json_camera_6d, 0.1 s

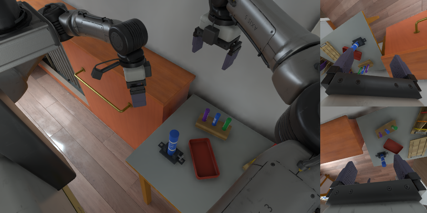R 147 -147 534, -2 61 79, 70 57 -43, 94. L -71 -44 587, 4 75 66, -21 -64 74, 94. Base. Camera 650, 2 -61 -79
{"right": {"position": [0.147, -0.147, 0.534], "rotation": [0.716, -0.542, 0.440, 0.698, 0.575, -0.427], "gripper": 0.094}, "left": {"position": [-0.071, -0.044, 0.587], "rotation": [-0.976, 0.173, -0.133, -0.213, -0.636, 0.741], "gripper": 0.094}, "base": [0.000, 0.000, 0.000]}

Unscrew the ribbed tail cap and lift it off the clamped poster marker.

{"right": {"position": [0.147, -0.146, 0.534], "rotation": [0.716, -0.542, 0.441, 0.698, 0.574, -0.427], "gripper": 0.094}, "left": {"position": [-0.062, -0.035, 0.579], "rotation": [-1.000, -0.006, 0.022, 0.020, -0.714, 0.700], "gripper": 0.094}, "base": [0.000, 0.000, 0.000]}
